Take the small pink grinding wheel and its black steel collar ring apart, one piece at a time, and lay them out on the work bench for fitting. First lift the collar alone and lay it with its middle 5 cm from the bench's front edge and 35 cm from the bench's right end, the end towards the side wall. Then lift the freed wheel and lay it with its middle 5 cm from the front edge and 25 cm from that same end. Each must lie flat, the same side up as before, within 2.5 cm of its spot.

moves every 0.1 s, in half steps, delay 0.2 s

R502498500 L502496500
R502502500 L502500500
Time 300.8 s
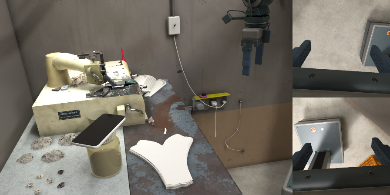C523 R693570604500600500561500579110e760547553 L577569450500600500561500579110e629484383

R502510500e498512500 L502508500e500512500
R502522500e500524500 L504520500e500524500
R502534500e500540500 L504534500e498536500
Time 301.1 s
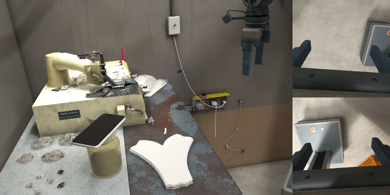C523 R693571604500600500561500579110e760547552 L576569450500600500561500579110e629484383

R502546500e500548500 L502546500e502550500
R502558500e502552498 L502558500e506566503
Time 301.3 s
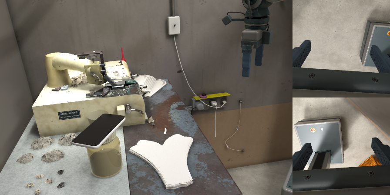C523 R693572604500600500561500579110e760549552 L577570450500600500561500579110e630486383

R502562500e502552496 L502560500e508572503
R504558500e502552498 L502556500e506564503
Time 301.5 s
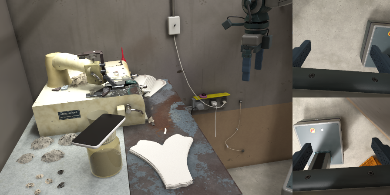C523 R693576604500600500561500579110e760552552 L577574450500600500561500579110e630490383

R504552500e500552498 L502552500e502556500
R504552500e500554500 L504550500e500554500
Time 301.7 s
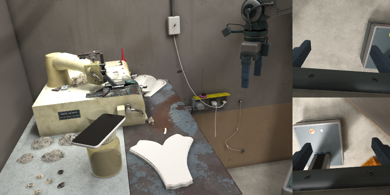C523 R693582604500600500561500579110e761557552 L577580450500600500561500579110e630496383

R502552500e498554500 L504550500e500554500
R502552500e498554498 L504550500e500554500
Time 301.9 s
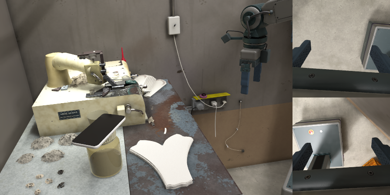C523 R693587604500600500561500579110e761561552 L576585450500600500561500579110e631501383

R502552500e498552498 L502550500e502556500
R502550500e500552500 L502548500e500552500
